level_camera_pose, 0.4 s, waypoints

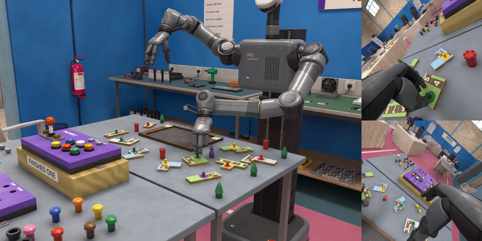R -98 122 1554, 0 100 0, -64 0 -77, 96, tips 17 -13 122, 29 106 123, 6 107 125, -13 40 67. L 73 466 1326, -1 100 -5, 17 5 98, 19, tips 17 -29 124, 25 -64 124, 6 -65 125, -13 -40 66. Base. Camera 511, 0 25 97, 100 0 0
R476531639500600500436500423096t500500500i500500500m500500500r500500500 L518616581499600495517505598019t500500500i500500500m500500500r500500500 B500500500

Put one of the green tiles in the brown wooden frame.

Rr500500501 L518621581499600495517505598007t500494500i500505500m500506500
